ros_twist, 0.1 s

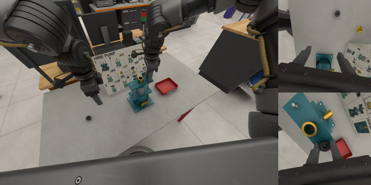R 524 -112 232, 0 0 -100, 100 5 0, 30. L 395 151 258, 0 0 -100, 97 26 0, 76. Base. Head -6 53. Camera 124 -8 607, 60 -7 -79, -11 -99 0

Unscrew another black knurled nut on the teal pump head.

right_twist: {linear: {x: 0.000, y: 0.000, z: 0.000}, angular: {x: 0.00, y: 0.00, z: 2.09}}
right_gripper: {position: 0.019}
left_twist: {linear: {x: 0.000, y: 0.000, z: 0.000}, angular: {x: 0.00, y: 0.00, z: 0.00}}
left_gripper: {position: 0.076}
cmd_vel: {linear: {x: 0.000, y: 0.000}, angular: {z: 0.00}}
head: {pan: 0.00, tilt: 0.00}
